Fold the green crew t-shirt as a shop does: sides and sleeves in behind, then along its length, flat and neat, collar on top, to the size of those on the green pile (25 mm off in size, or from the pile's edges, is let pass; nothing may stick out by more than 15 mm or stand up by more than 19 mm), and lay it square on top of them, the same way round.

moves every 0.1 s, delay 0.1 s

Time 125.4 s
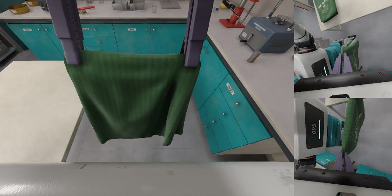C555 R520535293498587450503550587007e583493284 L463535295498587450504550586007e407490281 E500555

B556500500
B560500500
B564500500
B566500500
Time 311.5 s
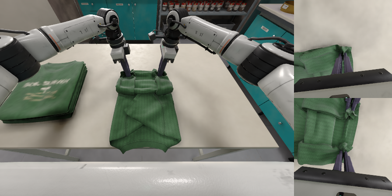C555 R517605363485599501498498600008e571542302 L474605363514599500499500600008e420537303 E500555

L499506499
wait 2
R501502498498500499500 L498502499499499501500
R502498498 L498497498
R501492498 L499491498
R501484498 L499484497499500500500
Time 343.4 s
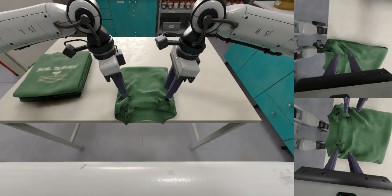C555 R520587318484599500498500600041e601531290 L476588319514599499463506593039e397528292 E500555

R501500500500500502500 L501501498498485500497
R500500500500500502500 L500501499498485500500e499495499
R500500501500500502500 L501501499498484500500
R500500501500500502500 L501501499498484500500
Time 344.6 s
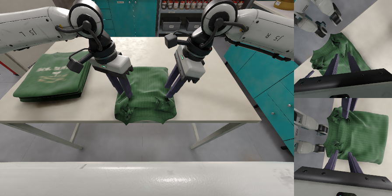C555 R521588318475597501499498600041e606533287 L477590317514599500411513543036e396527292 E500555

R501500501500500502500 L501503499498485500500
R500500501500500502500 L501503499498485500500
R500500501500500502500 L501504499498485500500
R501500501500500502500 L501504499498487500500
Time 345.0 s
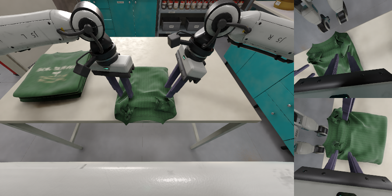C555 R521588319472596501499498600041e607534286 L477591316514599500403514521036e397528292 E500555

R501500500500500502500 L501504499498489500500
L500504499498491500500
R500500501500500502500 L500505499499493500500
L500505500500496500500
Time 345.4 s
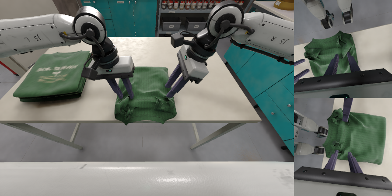C555 R521588319469595501499498600041e609535285 L478593316514599499401514504036e397528292 E500555

R501500501500500502500 L500506500
L500507500
R500500500500500501500 L500507499
R500500500 L500507499
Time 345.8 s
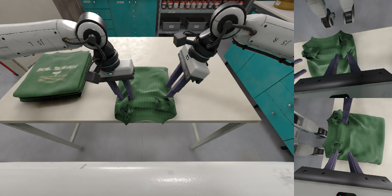C555 R521588319467594501499498600041e609535284 L478596316514599500401514502036e397530293 E500555

R500500501500500501500 L500507500
L501506500
L500504500
L500502500
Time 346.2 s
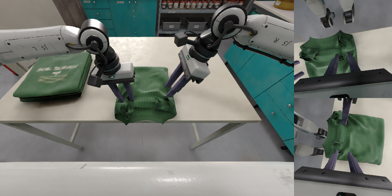C555 R521588320466594501499498600041e610536283 L478599316514599500401514502036e397531293 E500555

hold
L500500500500500500488
hold
hold
hold
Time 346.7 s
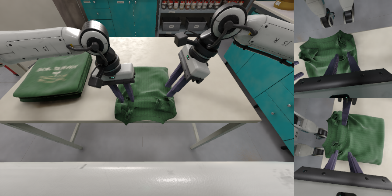C555 R521588320466594501499498600041e610536283 L478599316514599500401514502035e397531293 E500555

hold
hold
L501500500500500500490
hold
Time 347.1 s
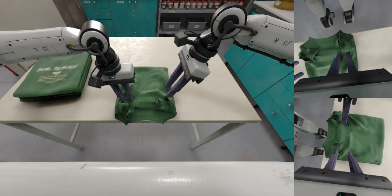C555 R521588320466594501499498600041e610536283 L478599316514599500401514502014e397531293 E500555

L500500500
hold
L500500500500500500493
L500500500500500500493
L500500500500500500495
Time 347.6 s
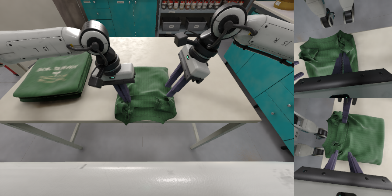C555 R521588320466594501499498600041e610536283 L478599316514599500401514502004e397531293 E500555

hold
hold
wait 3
L500498500500502500500
L500496499500504501500
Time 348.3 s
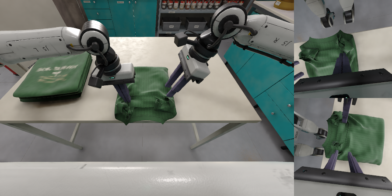C555 R521588320466594501499498600041e610536283 L478599316514599500401514503002e397531293 E500555

L500494498501507501500
L500493498501510500500e499492499
Re502497499 L499492498501511500500e498493499
R501500500 L499492497502512500500
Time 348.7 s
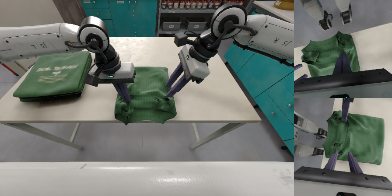C555 R521588320466594501499498600041e610535283 L478596315514599499402514515002e397528293 E500555

L499492496502513500500
L499493496502514500500
L499494496502514500500
L499494496501514500500
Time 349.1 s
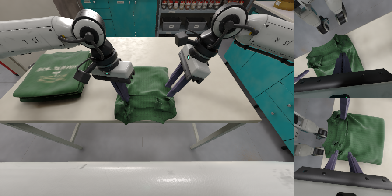C555 R522588320466594501499498600041e610535283 L477593313514599500407513535002e396527292 E500555

L498495496501514500500
L498496495502514500500
L498496494502515500500
L499495494502516500500
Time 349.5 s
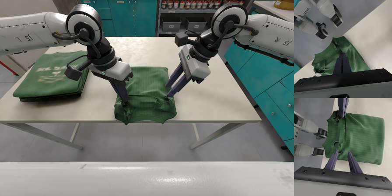C555 R522588320466594501499498600041e610535283 L476590311514599499417512555002e395527291 E500555

L499496494502516500500
L498497493502516500500
L497497492502517500500
L497497492502517500500
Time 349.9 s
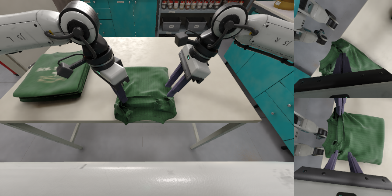C555 R522588320466594501499498600041e610535283 L476589309514599499431510572002e394527291 E500555

L498497492502517500500
L498498492502516500500
L498499494502513500500
L499499496501509500500
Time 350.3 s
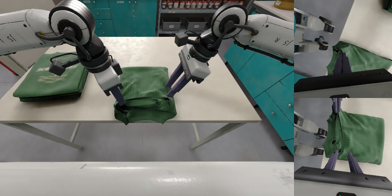C555 R522588320466594501499498600041e610535283 L475588305514599500454507588002e392527289 E500555

L499500498500505500500
L500500499
hold
hold
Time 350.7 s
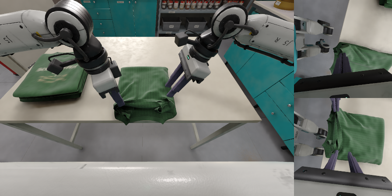C555 R522588320466594501499498600041e610535283 L474588304514599499460506591002e392527289 E500555

hold
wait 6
R499500499499503499500
R498500498497506498497
R497500496496509498500
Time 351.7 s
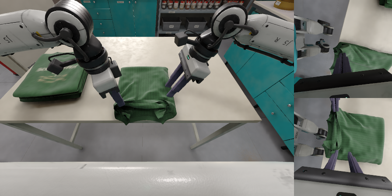C555 R521588319467594501502499600041e609535284 L474587304514599499459506591002e392527289 E500555

R498501496496512498500
R499501495496512498500
R498501495496513498500
R498501495496513498500
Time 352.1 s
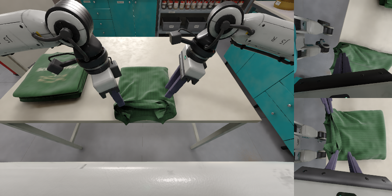C555 R521588318469595501517505598038e608534285 L474587304514599499459506591002e392527289 E500555

R498501496496513498497
R499501496496513498500e495493503
R499501496496513498500
R498502496496513498500
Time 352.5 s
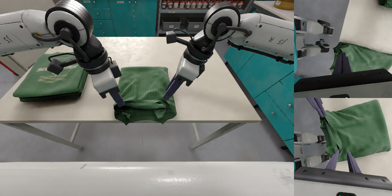C555 R520589315473596500540511591035e607532286 L474588304514599499459506591002e392527289 E500555

R498502496497513497500
R498502496497513497500
R498502496497513498497
R499503496497513498500
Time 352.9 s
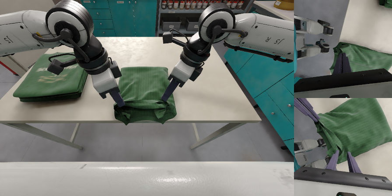C555 R519590314477597501558513580035e605531288 L474588304514599499459506591002e392527289 E500555

R499503495497513498497
R498503496497514498500
R499503497497513498500
R499504498497512498500
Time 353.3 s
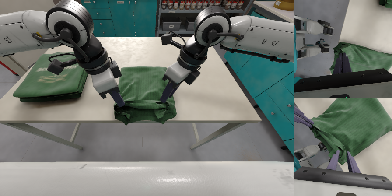C555 R518591312480598501574515566032e603531289 L474588304514599499459506591002e392527289 E500555

R499505498498511498500
R499506498498509498500
R500506499499507499500
R500507500
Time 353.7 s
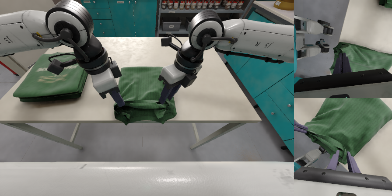C555 R518593311483598500583515554032e601531290 L474588304514599499459506591002e392527289 E500555

R500508499
R500508499
R500508500
R499507500
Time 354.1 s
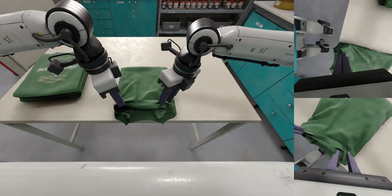C555 R518596311483598501584514552032e602532290 L474588304514599499459506591002e392527289 E500555

R499505500
R500503500
hold
hold
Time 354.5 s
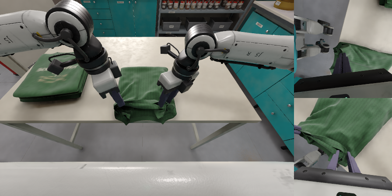C555 R517599311483598501584515552032e601534290 L474588304514599499459506591002e392527289 E500555

R500500500500500500490
R500500500500500500490
R500500500500500500490
hold
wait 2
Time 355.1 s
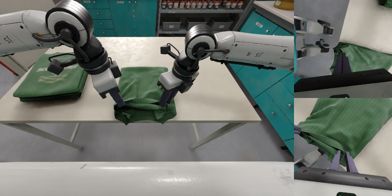C555 R517599311483598501584515552022e602534290 L474588304514599499459506591002e392527289 E500555

R500500500500500500490
R500500500500500500490
R500500500500500500490
hold
hold
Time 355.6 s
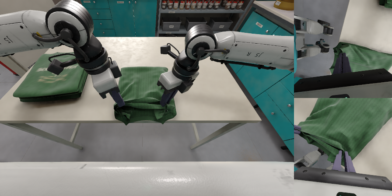C555 R517599311483598501584515552012e602534290 L474588304514599499459506591002e392527289 E500555

hold
R500500500500500500494
R500500500500500500494
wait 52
R500498499500499500500 L500500500501501500500
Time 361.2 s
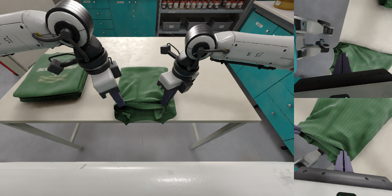C555 R517599311483598501584515552004e602534290 L474588304514599499459506591002e392527289 E500555

R500495499500497500500
R501491498500494500500 L499500500501502500500
R501490497501492500500
R501489496502490499500 L500500499500502500500
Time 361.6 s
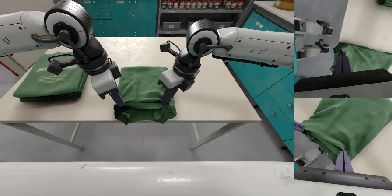C555 R518596310483598500581515557003e602533290 L474588304514599500461505592002e392527289 E500555

R501489496502489499500 L500500499500503500500
R501491495502489499500 L500500499500503500500
R502493494501489499500 L499501498501503500500
R502495494501488500500 L499501498501504500500
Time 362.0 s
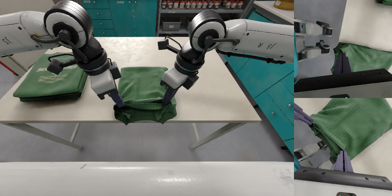C555 R518591308484599500569511572003e602530290 L474588303514599500465505594002e391528289 E500555

R501497494502488500500 L500501498500504500500
R502499493502488499500e501496499 L500501497500505500500
R502500493502487499500e501496499 L499501496501505500500
R502500491502486500500 L499502495501506500500e497499498
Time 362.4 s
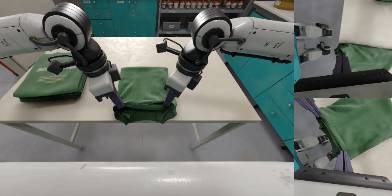C555 R519591305485599500554508584003e603529289 L474588302514599500472504596002e391528288 E500555

R503500490502486499500 L499503495501507500500e498497498
R503500490502486499500 L499504494501506500500e497500498
R502500491501486500500 L499504494501506500500
R502500491501487500500 L499505494500506500500
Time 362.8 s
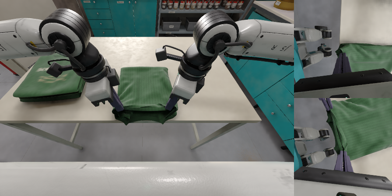C555 R520591300486599500534505594003e604529288 L473590300514599500482502598002e390528288 E500555

R502501492501489500500 L499505494500506500500
R501502492501489500500 L499505494501505500500
R501504493502489500500 L499505495501505500500
R502506494502490500500 L499506495501505500500
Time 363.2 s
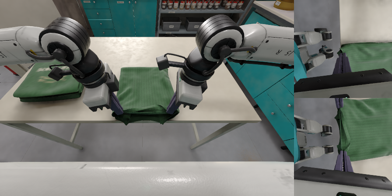C555 R521592297486599500517503599003e605530287 L473592297514599500490501599002e389530287 E500555

R502507494501491499500 L498507495500505500500
R501508494501492500500 L498507495500505500500
R500508494501492500500 L499507496501504500500
R501506496501494500500 L500505497501503500500
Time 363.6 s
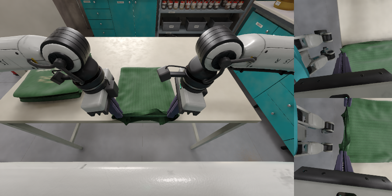C555 R521595294486599500504501600003e605532287 L472595295514599500497500600002e388531286 E500555

R501504498500497500500 L500503497500502500500
hold
R500501499500499500500
hold
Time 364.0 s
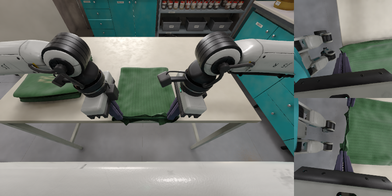C555 R521596294485599500500500600003e606533287 L472596294514599500498500600002e388532286 E500555

hold
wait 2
R500502499501499499500 L500503500500501501500
R499504498 L500505499
R498505498500499499500 L500505498
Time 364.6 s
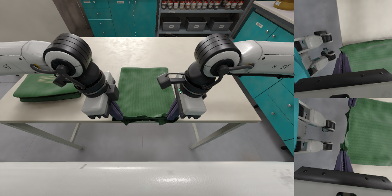C555 R521597293486599500499499600003e605533287 L472597294514599500499500600002e388532287 E500555

R499505498 L501505498
R499505498 L501505498
R499504498500500500507 L501504498500500500510
R500503498 L500503498500500500507
